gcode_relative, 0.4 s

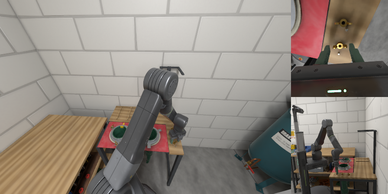R 126 -480 32, 1 0 -100, -31 -95 -1, 50. Camera -97 -53 728, 68 -47 -56, -57 -82 0

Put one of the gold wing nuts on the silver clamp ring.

G91 G1 X-0.1 Y0.5 Z-5.2 A-0.3 B0.3 C0.0 S23.7
